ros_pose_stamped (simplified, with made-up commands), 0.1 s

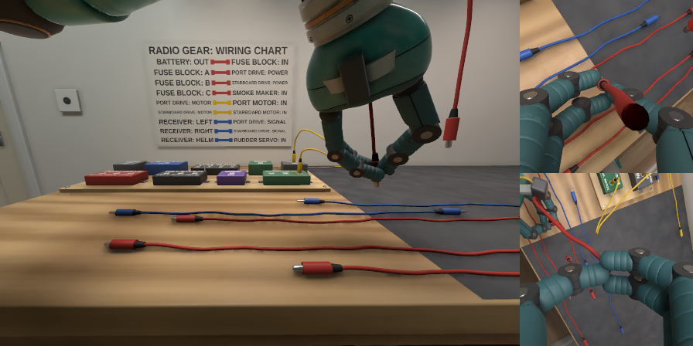R 431 -207 332, 40 14 -91, 89 -29 35, 0, tips 0 -6 129, 12 3 130, -12 4 131. L 395 -141 91, 34 -49 -80, -58 -78 24, 0, tips 0 7 144, 12 -13 147, -12 -2 144. Base. Head 0 13. Camera 190 0 126, 98 0 -22, 0 -100 0
right_pose: {position: {x: 0.4313, y: -0.2073, z: 0.3321}, orientation: {x: 0.776, y: 0.593, z: 0.204, w: 0.067}}
right_gripper: {position: 0.0000}
right_thumb: {thumb_x: 0.0000, thumb_y: -0.0064, thumb_z: 0.1293}
right_index: {index_x: 0.0115, index_y: 0.0031, index_z: 0.1303}
right_middle: {middle_x: -0.0115, middle_y: 0.0036, middle_z: 0.1307}
left_pose: {position: {x: 0.3945, y: -0.1411, z: 0.0906}, orientation: {x: 0.911, y: -0.266, z: 0.244, w: 0.200}}
left_gripper: {position: 0.0000}
left_thumb: {thumb_x: 0.0000, thumb_y: 0.0072, thumb_z: 0.1441}
left_index: {index_x: 0.0115, index_y: -0.0127, index_z: 0.1466}
left_middle: {middle_x: -0.0115, middle_y: -0.0023, middle_z: 0.1441}
base: {forward: 0.0000, left: 0.0000, turn_left: 0.000}
head: {pan: 0.000, tilt: 0.219}

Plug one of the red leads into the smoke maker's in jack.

right_pose: {position: {x: 0.4450, y: -0.2059, z: 0.3521}, orientation: {x: 0.802, y: 0.556, z: 0.208, w: 0.060}}
right_thumb: {thumb_x: 0.0000, thumb_y: -0.0027, thumb_z: 0.1265}
right_index: {index_x: 0.0115, index_y: 0.0008, index_z: 0.1289}
right_middle: {middle_x: -0.0115, middle_y: 0.0004, middle_z: 0.1289}
left_pose: {position: {x: 0.4175, y: -0.1279, z: 0.1177}, orientation: {x: 0.916, y: -0.263, z: 0.237, w: 0.188}}
left_thumb: {thumb_x: 0.0000, thumb_y: 0.0008, thumb_z: 0.1409}
left_index: {index_x: 0.0115, index_y: -0.0027, index_z: 0.1427}
left_middle: {middle_x: -0.0115, middle_y: 0.0002, middle_z: 0.1429}
base: {forward: 0.0001, left: 0.0000, turn_left: 0.000}
